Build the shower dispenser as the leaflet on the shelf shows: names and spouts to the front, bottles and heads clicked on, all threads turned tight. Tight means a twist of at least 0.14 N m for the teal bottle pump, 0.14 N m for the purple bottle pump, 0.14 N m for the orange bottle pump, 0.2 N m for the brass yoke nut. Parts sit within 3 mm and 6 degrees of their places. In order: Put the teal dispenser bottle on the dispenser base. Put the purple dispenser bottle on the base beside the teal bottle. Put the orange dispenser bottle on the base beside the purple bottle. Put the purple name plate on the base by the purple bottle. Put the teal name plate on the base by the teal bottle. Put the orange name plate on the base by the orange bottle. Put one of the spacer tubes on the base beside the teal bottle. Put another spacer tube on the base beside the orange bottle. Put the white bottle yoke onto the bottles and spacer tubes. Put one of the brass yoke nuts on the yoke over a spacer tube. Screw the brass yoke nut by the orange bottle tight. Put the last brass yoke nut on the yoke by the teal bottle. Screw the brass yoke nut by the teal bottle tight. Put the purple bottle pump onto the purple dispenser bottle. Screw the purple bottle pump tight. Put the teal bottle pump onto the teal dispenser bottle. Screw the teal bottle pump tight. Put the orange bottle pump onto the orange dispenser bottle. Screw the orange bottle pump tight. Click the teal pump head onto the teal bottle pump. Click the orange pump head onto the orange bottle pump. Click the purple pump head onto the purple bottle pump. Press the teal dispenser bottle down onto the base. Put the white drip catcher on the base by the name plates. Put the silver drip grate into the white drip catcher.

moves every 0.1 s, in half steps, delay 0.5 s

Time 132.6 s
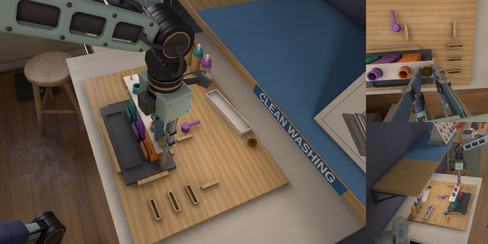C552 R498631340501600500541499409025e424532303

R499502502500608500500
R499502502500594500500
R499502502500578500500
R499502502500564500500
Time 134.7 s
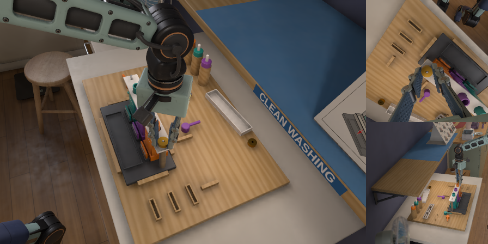C552 R498631340501600499402501518025e421533310

R502470501
R506456501501494498500
R514452504502482496500
R528466507505462494500
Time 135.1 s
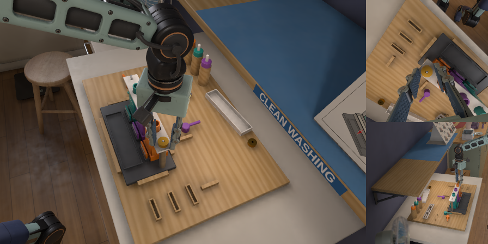C552 R498630340501600499402501518036e420533310

R541490511507446490500
R551512513507436486500
R555524515507430481500
R555534515506430478500
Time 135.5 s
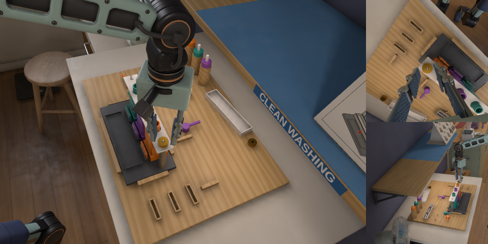C552 R500622340502600500401502512036e419532308

R555538515502430477500
R558540514500430476500
R556538513499432475500
R556538513498432472500
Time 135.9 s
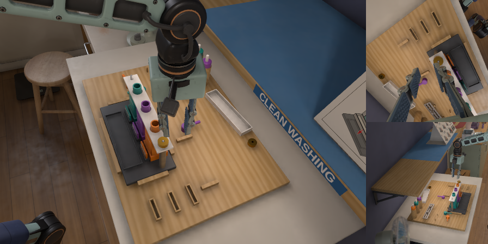C552 R510623343510599507406512467036e423533307

R555538515496430471500
R555538515494432471500
R556538513492434470500
R557538516489434466500
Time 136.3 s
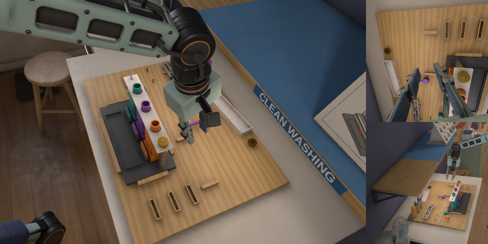C552 R521630346519597515433524429036e430536306

R560536517488436465500
R562534518486436465500
R566532520486438465500
R562526523487446467500
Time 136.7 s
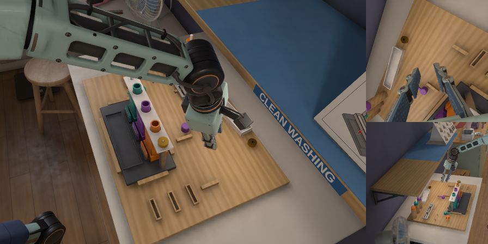C552 R533639349529593523483529406036e438540304

R558520523488454470500
R544512519490470480500
R527504513494484488500
R512500508
